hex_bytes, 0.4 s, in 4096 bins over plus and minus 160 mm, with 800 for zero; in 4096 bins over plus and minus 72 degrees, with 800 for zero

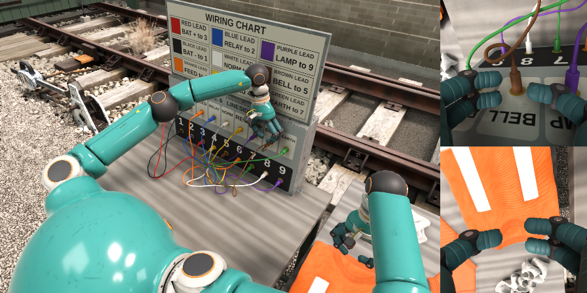R 335 671 427, 0 100 -1, -66 0 75, 21, tips 0 -20 129, 12 18 131, -12 19 130. L 167 626 843, 22 97 -9, -64 21 74, 24, tips 0 22 129, 12 -19 131, -12 -19 131. Base. Camera 1705, 1 62 79, 100 -1 0

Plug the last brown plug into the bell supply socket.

800800800800800800D50800800800800800800800800800B428805BE7738657EFAEC80087C7FD8007927FA8007937FC800800800
